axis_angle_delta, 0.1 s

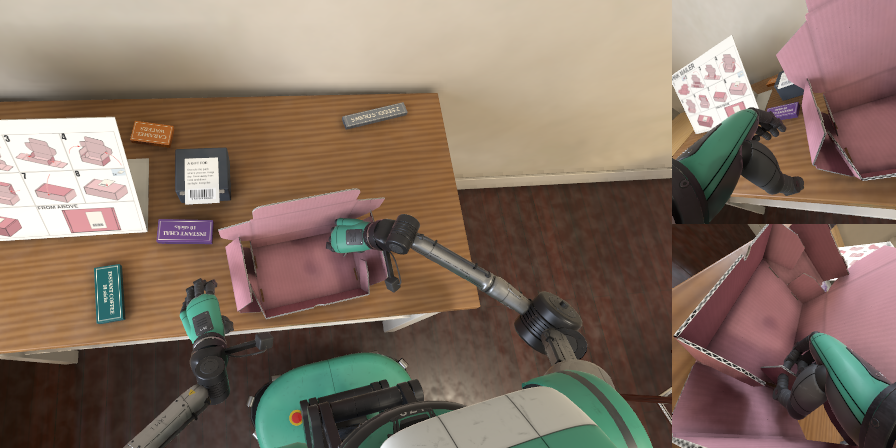R 473 -34 34, 25 -14 -96, 19 98 -9, 0, tips 19 36 105, 20 51 105, 6 46 60, -10 43 56, -22 42 51. L 379 270 93, 25 -15 -96, -95 -25 -20, 75, tips 15 -2 124, 21 -92 125, 4 -92 125, -12 -93 122, -28 -93 108. Base. Camera 203 191 1105, 28 -19 -94, -23 -97 13

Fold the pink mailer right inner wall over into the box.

right position: -0.2 -0.3 -1.9; rotation: -0.49 0.86 0.15 1.1; thumb: 0.2 1.8 -1.1; index: 0.3 -1.5 -0.9; middle: 0.0 0.0 0.3; ring: 0.0 -0.1 0.0; little: 0.1 -0.1 0.0
left position: -1.1 -2.0 -1.9; rotation: 0.03 -0.93 0.37 5.4; gripper: 7.5; thumb: 0.0 0.0 0.0; index: 0.0 0.0 0.0; middle: 0.0 0.0 0.0; ring: 0.0 0.0 0.0; little: 0.0 0.0 0.0
base: 0.0 0.0 0.0
